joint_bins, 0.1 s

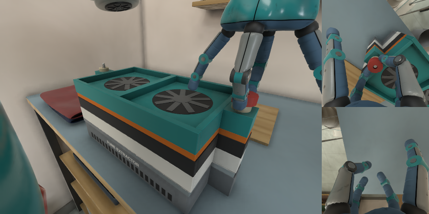R joints 87 44 -59 110 98 -101 121, 398 -115 229, 0 0 -100, 80 -61 0, 20, tips 0 -20 123, 75 0 122, 0 14 124, -32 0 123. L joints 77 45 -59 124 -88 98 -81, 338 122 169, -2 -2 -100, -100 -9 2, 23, tips 0 18 123, 85 0 117, 0 -19 123, -75 0 122. Torso joints 421. Base. Head 47 27. Camera 140 67 243, 61 65 -45, 73 -68 0

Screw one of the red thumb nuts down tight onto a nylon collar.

128 128 128 128 128 128 128 42 128 128 128 128 128 128 128 128 128 128 128 128 128 128 128 128 128 129 98 17 128 128 128 128 128 128 128 128 128 128 128 128 128 128 128 128 128 128
